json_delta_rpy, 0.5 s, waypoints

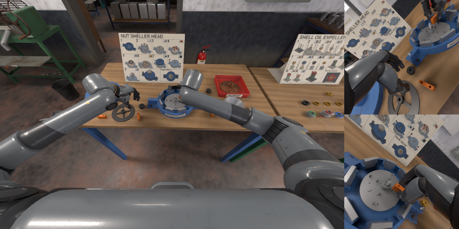R 602 -62 69, 0 1 -100, 100 -1 0, 6, tips 17 35 123, 24 58 124, 6 56 124, -14 42 56. L 540 215 83, 1 -2 -100, -93 36 -1, 49, tips 17 -14 123, 26 -79 125, 6 -80 124, -13 -40 66. Base. Head 0 54. Camera 123 1 553, 58 0 -81, 0 -100 0

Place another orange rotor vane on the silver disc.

{"right": {"position": {"x": 1.6, "y": -0.4, "z": -0.3}, "grip": 0.00, "thumb": {"thumb_x": 3.1, "thumb_y": 25.2, "thumb_z": -10.4}, "index": {"index_x": -1.0, "index_y": -13.8, "index_z": -5.8}, "middle": {"middle_x": 0.0, "middle_y": -12.8, "middle_z": -6.4}, "ring": {"ring_x": 0.1, "ring_y": 0.0, "ring_z": -0.1}}, "left": {"position": {"x": -47.2, "y": 186.3, "z": -34.4}, "rotation": {"roll": 0.4, "pitch": -0.1, "yaw": 19.7}, "thumb": {"thumb_x": -0.1, "thumb_y": -0.3, "thumb_z": 0.0}, "index": {"index_x": -0.1, "index_y": -0.6, "index_z": 0.1}, "middle": {"middle_x": 0.0, "middle_y": -0.4, "middle_z": 0.1}, "ring": {"ring_x": -0.3, "ring_y": -0.6, "ring_z": -0.6}}, "head": {"pan": 0.1, "tilt": -0.1}}
